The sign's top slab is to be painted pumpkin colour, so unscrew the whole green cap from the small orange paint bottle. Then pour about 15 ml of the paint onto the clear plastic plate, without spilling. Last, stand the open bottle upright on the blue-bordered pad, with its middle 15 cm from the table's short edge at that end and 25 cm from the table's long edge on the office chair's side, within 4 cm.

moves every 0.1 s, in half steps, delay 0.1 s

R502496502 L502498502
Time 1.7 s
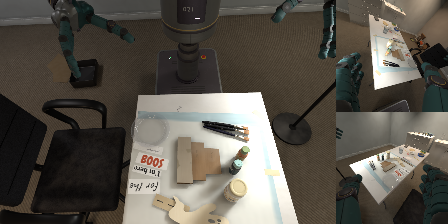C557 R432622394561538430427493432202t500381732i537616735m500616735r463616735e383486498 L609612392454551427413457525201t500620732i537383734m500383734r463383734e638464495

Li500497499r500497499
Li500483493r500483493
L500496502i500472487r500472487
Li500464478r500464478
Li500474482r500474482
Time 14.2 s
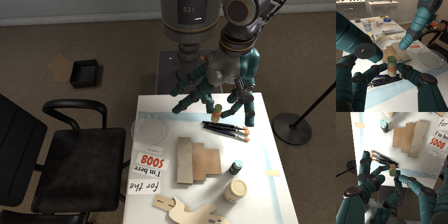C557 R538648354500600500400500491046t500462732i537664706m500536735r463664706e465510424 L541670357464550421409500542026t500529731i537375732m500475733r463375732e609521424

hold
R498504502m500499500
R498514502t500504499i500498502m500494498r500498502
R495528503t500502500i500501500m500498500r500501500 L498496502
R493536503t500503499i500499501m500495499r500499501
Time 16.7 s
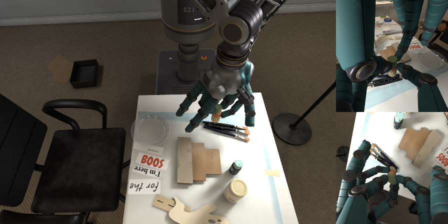C557 R538661355499600499412499452019t500475731i537641725m500522734r463643723e464519421 L541669357465550421409500541026t500530731i537375732m500476732r463375732e609521424

R500494502500400500500i500497502r500496502e485530493
R500494502500400500500i500497502r500496502
R500494502500400500500i500498501r500495503
R498494502500404500500r500494503
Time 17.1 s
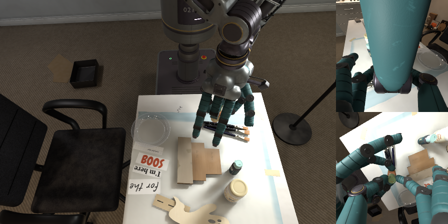C557 R538660354500600500475500403019t500475731i537640725m500522734r463638726e458526419 L541669357464550421409500541026t500529730i537376732m500475733r463376732e609521424

R498494502500418500500i500499500
R498494502500438500500t500514494i500498501m500478491r500498501
R498494502500466502500t500505498i500500501m500492497r500502499
Rt500499500i500501500m500501500r500503499
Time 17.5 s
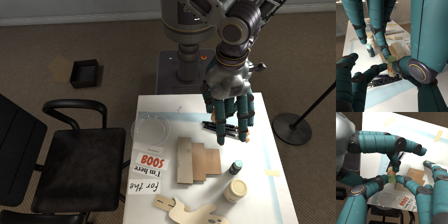C557 R538660354501600500525500403019t500475731i537639726m500522734r463632729e456529419 L540669357464550421409500542026t500529730i537376732m500475733r463376732e609521424

Rt500499500m500501500
R498496502500502500500t500498500m500501500
Rt500497500m500501499
Rt500494500i500504497m500505499r500505497
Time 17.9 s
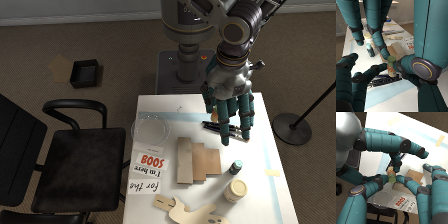C557 R538660354500600500530500405024t500473731i537640726m500525735r463636728e456529419 L540670357464550421409500542026t500529730i537376732m500475733r463376732e609521424

Rt500492500i500514490m500507500r500515490
Rt500491501i500516488m500505501r500521485
Rt500492501i500516487r500519485
R497498506500502500500t500492501i500511491r500513489
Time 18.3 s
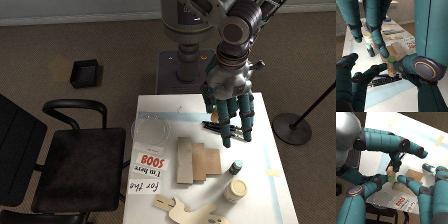C557 R538660354500600500530500405034t500468731i537652717m500531734r463649719e456529419 L540670357464550421409500542026t500529730i537376732m500475733r463376732e609521424

R497498506500514500500i500512490r500508493
R497498506502534500500t500493502i500510491
R499498506502564500500t500494502i500504496r500503498
R499500504502588500500i500501499e522484502
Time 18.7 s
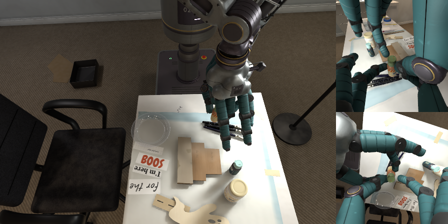C557 R538660354500600500514500401039t500464731i537664707m500531735r463663707e457528419 L541670357464550421409500542026t500529730i537376732m500475733r463376732e609521424

R499498504500600500500
R500494502500602500500t500503500
R499494504500602500500t500505500
R498496502500602500500t500505499
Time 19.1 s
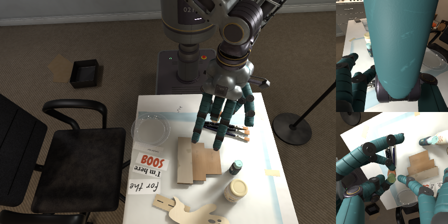C557 R538660355499600500453500412042t500461732i537664707m500531735r463664707e461523420 L541670357464550421409500542026t500529730i537376732m500475733r463376732e609521424

R498496502500602498500
R500496502500604498500
R499496504500604500500e528480505
R499498504500604500500
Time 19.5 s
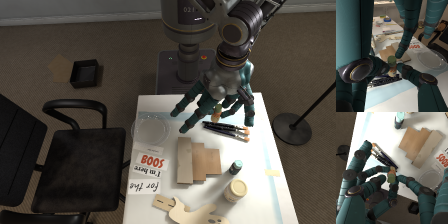C557 R538660354500600501405500468038t500466732i537664707m500531735r463664707e465519421 L541670357464550421409500542026t500529730i537376732m500475733r463376732e609521424

R500496502498606500500
R498496502498606502500
R499496504500592502500
R499498504500570502500e530492503
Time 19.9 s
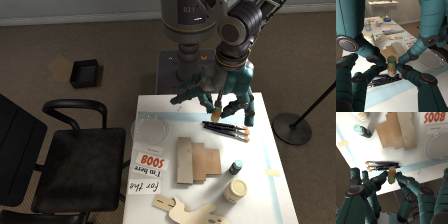C557 R538660354500600500410500543037t500466732i537664707m500531735r463664707e470513422 L541670357464550421409500542026t500529730i537376732m500474733r463376732e610521424

R498498502500542500500
Rm500502500
hold
Rm500503501
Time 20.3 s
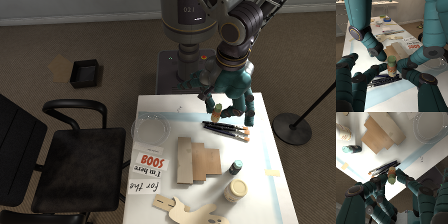C557 R538660354500600501431500572035t500466732i537664707m500529734r463664707e474511423 L541670357464550421409500542026t500529730i537376732m500474733r463376732e609521424

Rm500504501
Rt500503500m500499501
Rt500509500m500493501
Rt500511501m500490501
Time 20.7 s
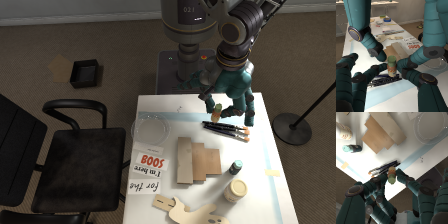C557 R538660354500600500430500571035t500466731i537664707m500529734r463664707e474511423 L541670357464550421409500542026t500529730i537376732m500474733r463376732e609521424

Rt500502500i500499501m500496499
Rt500508496i500494505m500487494r500496504
Rt500515493i500490508m500476489r500491508
R497496504498496500500t500519492i500490508m500471487r500487510
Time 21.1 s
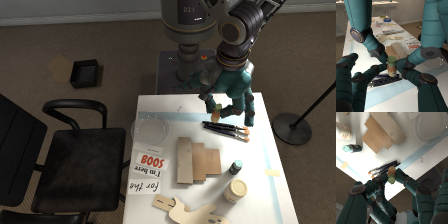C557 R538660354500600500430500571022t500472732i537662708m500523734r463664707e474511423 L541670357464550421409500542026t500529730i537376732m500474733r463376732e609521424

R498494502498482500500t500519492i500490508m500471487r500487510
R498492502500460500500t500521492i500490507m500470487r500490508
R498494502500430500500i500489507r500489507
R498494502500406500500i500489507r500493505e477530490
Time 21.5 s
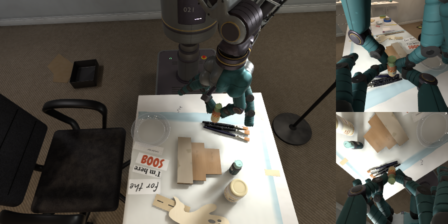C557 R538660355500600500421500561020t500474731i537649719m500522733r463649720e472512423 L541669357464550421409500542026t500529730i537376732m500474733r463376732e609521424

R498494502498394500500t500520492i500489507r500498501
R500494502500392498500i500489506
R498494502500392498500i500490505m500469486
R498494502500394498500i500492504e477532490
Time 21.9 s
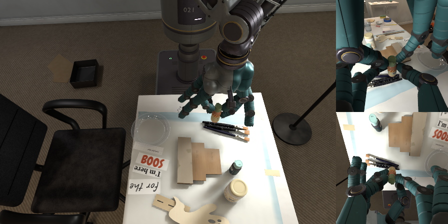C557 R538660354499600499400499493020t500474731i537635727m500522733r463637727e467517422 L540669357464550421409500542026t500529730i537376732m500474733r463376732e609521424

R498494502500394498500i500493503
R497494504500394500500
R497496504500396500500
R498496502500398500500
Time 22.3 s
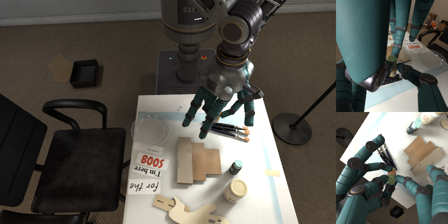C557 R538660354500600499441500419019t500474731i537625732m500522733r463636728e460523420 L540669357464550421409500542026t500529730i537376732m500475733r463376732e609521424

R498494502500400500500
R498494502500402500500
R498494502500416500500
R498496502500436500500t500515494m500477490r500505497
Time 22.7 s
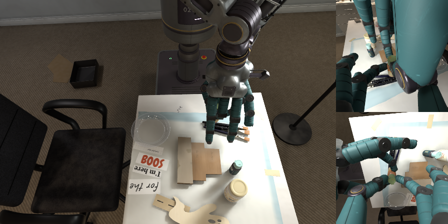C557 R538660355500600500500500400019t500474731i537625732m500522733r463636728e457527419 L540669357464550421409500542026t500529730i537376732m500475733r463376732e609521424

R498496502500466502500t500505498m500492497r500502499 Lt500481493m500530488
Rt500499500m500501500r500499500
Rt500498500r500498501
Rt500498500m500501500
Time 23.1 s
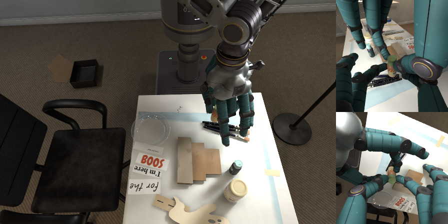C557 R538660354500600500531500405022t500474731i537625732m500524734r463637728e456530419 L540670357464550421409500542026t500529731i537376732m500475733r463376732e609521424

Rt500497500m500501499r500497502
Rt500494501i500511495m500505500r500508495
Rt500493501i500522488m500506500r500517488
Rt500492501i500522487r500514490
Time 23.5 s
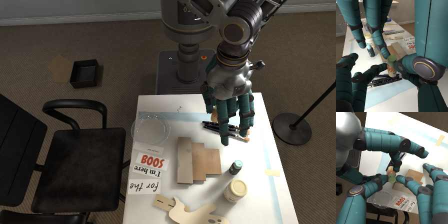C557 R538660354500600500530500404027t500471731i537627731m500526734r463636728e456529419 L540670357464550421409500542026t500529731i537376732m500475733r463376732e609521424

Rt500492501i500521486r500514490
R499496504500502500500t500492502i500517487r500514489
R497498506500514500500i500514490r500512490
R497498506500534500500t500493502i500508493m500500501
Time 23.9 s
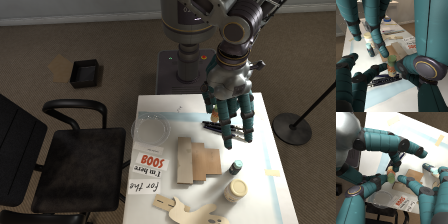C557 R538660354500600500529500404036t500467731i537655714m500531734r463657713e456529419 L540670357464550421409500542026t500529731i537376732m500475733r463376732e609521424

R497498506502564500500i500504497r500503497e516490501
R499498504502588498500r500505495
R500498502500600498500i500501499
R500496502500602500500t500503500
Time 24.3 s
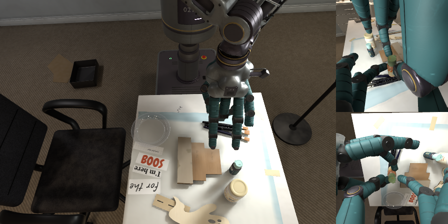C557 R538660354499600500489500401042t500461733i537664707m500531735r463660710e459526419 L541670357464550421409500542026t500529731i537376732m500475733r463376732e609521424

R499496504500602500500t500505499r500506495
R499496504500602500500t500505499
R499496504500602498500r500503497
R498496502500604498500e524480504
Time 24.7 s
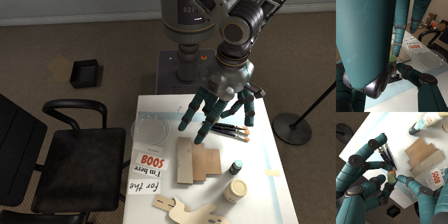C557 R538660355499600501418500442039t500465732i537664706m500531735r463665706e464521420 L541670357464550421409500542026t500529731i537376732m500475733r463376732e609521424

R498496502500604500500
R499496504500606500500
R499496504498606500500
R498496502498604502500t500501500
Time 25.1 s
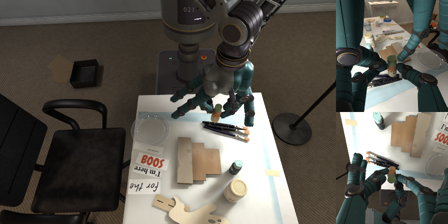C557 R538660355500600501400500506038t500465732i537664706m500531735r463664706e468516421 L541670357464550421409500542026t500529731i537376732m500475733r463376732e609521424

R500496502500590502500
R500496502500572500500e530490503
R499498504500542500500m500501500
R497496504500516500500m500502500
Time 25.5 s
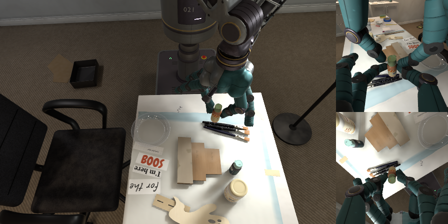C557 R538660354500600500425500566036t500466732i537664706m500530735r463664706e473512423 L541670357464550421409500542026t500529731i537376732m500475733r463376732e609521424

hold
Rt500501500m500501500
R499498504t500506500m500494500
Rt500512500m500490500
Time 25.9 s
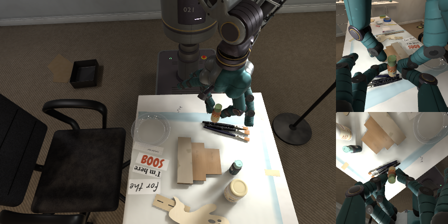C557 R538660354500600500430500572034t500467732i537664706m500529734r463664706e474511423 L541670357464550421409500542026t500529731i537376732m500475733r463376732e609521424

Rt500503499i500498502m500496499r500498502
Rt500509496i500493506m500486494r500492507
Rt500516493i500490508m500474489r500490508
Rt500521492i500490508m500470487r500490508
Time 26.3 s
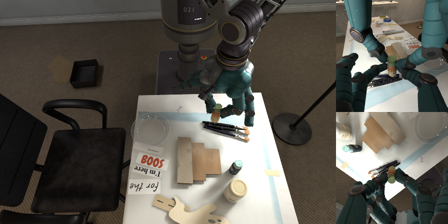C557 R538660355500600500430500571023t500472731i537662708m500523733r463662709e474511423 L541670357464550421409500542026t500529731i537376732m500475733r463376732e609521424

R498494502498490500500i500490508r500490508
R498492502498474500500t500521492i500490507m500471487r500490507
R498492502500444500500i500489507r500489507
R498494500500414500500i500489507r500489507
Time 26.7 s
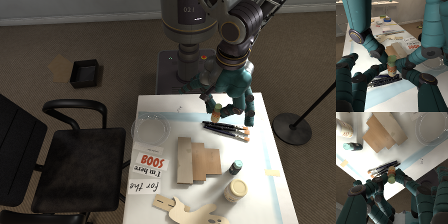C557 R538660355500600500424500566020t500473731i537649719m500522733r463648719e473511423 L541670357464550421409500542026t500529731i537376732m500475733r463376732e609521424

R498494500500396500500i500489506r500489506
R498494502498392498500i500489506r500489506
R497494504500392498500i500489506r500491505e473532491
R497494504500394498500i500490505r500491504
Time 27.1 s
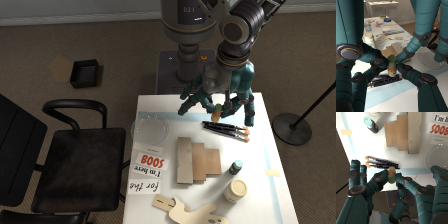C557 R538660354500600500400500493020t500474731i537633728m500522733r463633728e466517421 L541669357464550421409500542026t500529731i537376732m500475733r463376732e609521424

R500494502500394500500
R500494502500394500500
R498494502500396500500
R498496502500398498500
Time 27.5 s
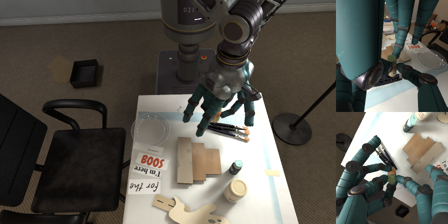C557 R538660354499600500427499432020t500474731i537625732m500522733r463625732e462521420 L540669357464550421409500542026t500529731i537376732m500475733r463376732e609521424

R498494502500398500500e485530493
R498494502500398500500
R500496502500408500500
R497500504500426500500
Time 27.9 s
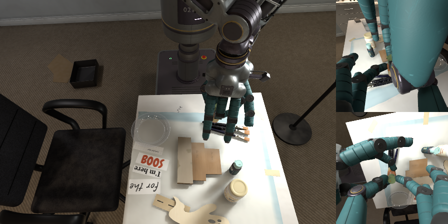C557 R538659354500600500501500400020t500474731i537625732m500522733r463625732e457527419 L541670357464550421409500542026t500529731i537376732m500475733r463376732e609521424

R498494502500452502500
R497486504500478502500
R500482502
hold
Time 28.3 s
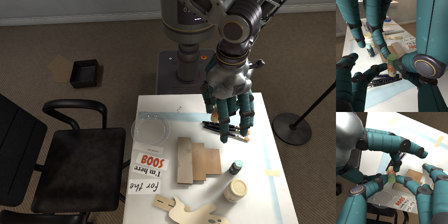C557 R538659354500600500531500405020t500474731i537625732m500522733r463625732e456529419 L540670357464550421409500542026t500529731i537376732m500475733r463376732e609521424

hold
hold
hold
hold
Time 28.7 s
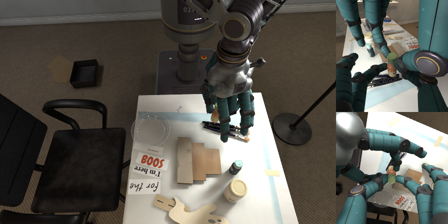C557 R538658354500600500530500405020t500474731i537625732m500522733r463625732e456528419 L541670357464550421409500542026t500529731i537376732m500475733r463376732e609521424

hold
hold
R501496504
hold
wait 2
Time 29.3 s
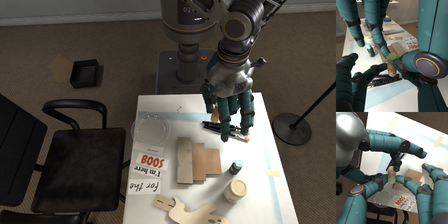C557 R538658355500600500530500405020t500474731i537625732m500522733r463625732e456528419 L541670357464550421409500542026t500529731i537376732m500475733r463376732e609521424

R498484502
R498470502
R495452503500504500500
R492446509500508500500
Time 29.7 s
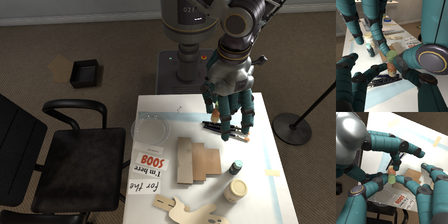C557 R538653355500600500529500404020t500474731i537625732m500522733r463625732e455525420 L541670357464550421409500542026t500529731i537376732m500475733r463376732e609521424

R484462513502520500500
R474484520502532500500
R465504527502544500500
R458508534502552500500e478476513
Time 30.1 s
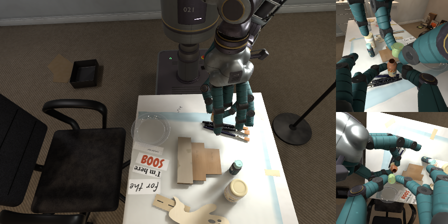C557 R535649357500600500513500401020t500474731i537625732m500522733r463625732e453521422 L541670357464550421409500542026t500529731i537376732m500475733r463376732e609521424

R451510538502562498500
R444510543502570498500
R440514547502576498500
R441514547502578500500
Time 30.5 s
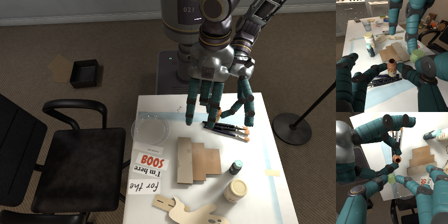C557 R523652366500600499461499408020t500474731i537625732m500522733r463625732e445511427 L540670357464550421409500542026t500529731i537376732m500475733r463376732e610521424

R440514547502578500500
R441512547502578500500
R439512549502578498500 L500496502
R441512549502576498500
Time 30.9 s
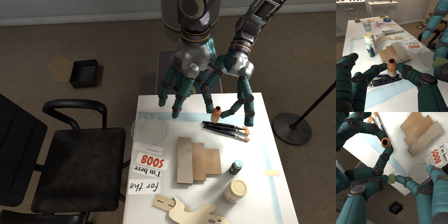C557 R513655374500600499422499438020t500474731i537625732m500522733r463625732e441505431 L540670357464550421409500542026t500529731i537376732m500475733r463376732e610521424

R440514547502576500500
R441514547502576500500
R446520544502574500500
R453532539502568500500e503488507
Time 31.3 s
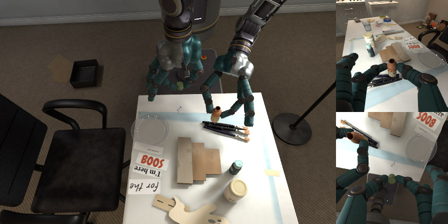C557 R499659384500600499400500495020t500474731i537625732m500522733r463625732e436496438 L540670357464550421409500542026t500529731i537376732m500475733r463376732e610521424

R467556527502558500500e516512487
R481576517502548500500
R490590511502540502500
R495594505500534502500
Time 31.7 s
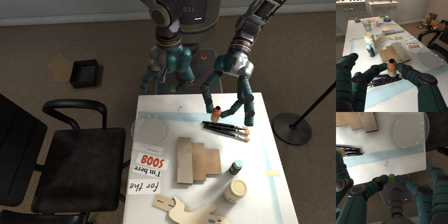C557 R495672388501600501404501529020t500474731i537625732m500522733r463625732e438498436 L540670357464550421409500542026t500529731i537376732m500475733r463376732e609521424

R499592504498530502500
R500582502498526502500
R500560502498518502500
R500536500496510501500
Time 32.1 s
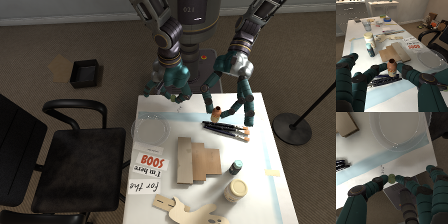C557 R494692388500600502413499550020t500474731i537625732m500522733r463625732e446511427 L540670357464550421409500542026t500529731i537376732m500475733r463376732e609521424

R502514502496504499500
hold
hold
hold
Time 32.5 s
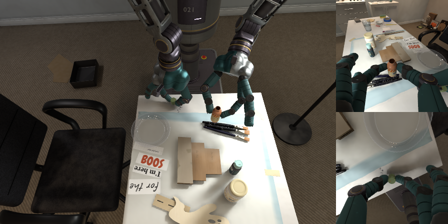C557 R494694388500600500414500552020t500474731i537625732m500522733r463625732e447512426 L541670357464550421409500542026t500529731i537376732m500475733r463376732e609521424

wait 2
R500498502
R500502502
R500506502
R500510502
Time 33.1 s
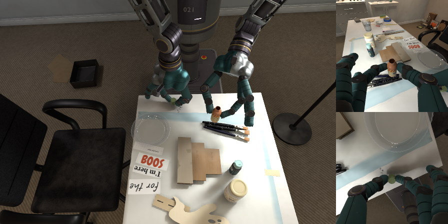C557 R494694388500600500414500551020t500474731i537625732m500522733r463625732e447513426 L540670357464550421409500542026t500529731i537376732m500475733r463376732e609521424

R500510502
R500508502
R500496502
hold
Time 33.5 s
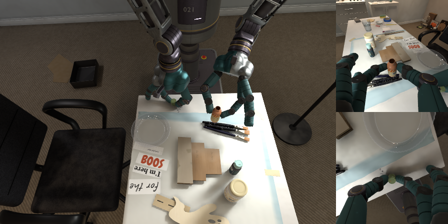C557 R494696388501600500414501551020t500475730i537625732m500523733r463625732e448513426 L540670357464550421409500542026t500529731i537376732m500475733r463376732e609521424

hold
hold
hold
hold
Rt500513495m500480492r500499500
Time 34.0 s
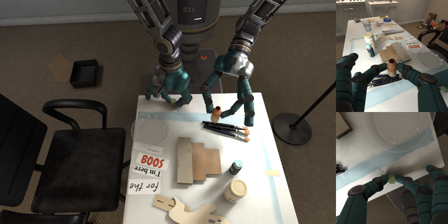C557 R494696388500600500414500551020t500474730i537625732m500522733r463625732e448513425 L540670357464550421409500542026t500529731i537376732m500475733r463376732e609521424

Rt500503499m500495499r500499500
Rt500499500m500501500r500501500
Rt500498500m500501500r500501500
R498498502t500498500m500501500
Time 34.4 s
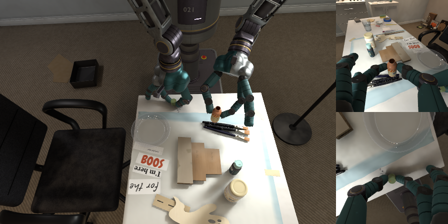C557 R494696388500600500414500551024t500472731i537625732m500525734r463626732e448513425 L540670357464550421409500542026t500529731i537376732m500475733r463376732e609521424

Rt500498500m500501500
Rt500494500i500511495m500506500r500511495
Rt500493500i500522488m500508500r500522488
Rt500492501i500522487m500509501r500522487
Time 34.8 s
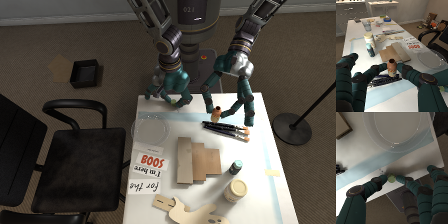C557 R494696388500600500414500551034t500468731i537636727m500529733r463636727e447513426 L540670357464550421409500542026t500529731i537376732m500475733r463376732e609521424

Rt500493501i500521486m500507501r500521486
R500494502t500490501i500517488m500510501r500518487
R500484502t500485501i500513490m500516501r500513490 Lm500531487
R500466502t500484500i500507494m500518500r500507494
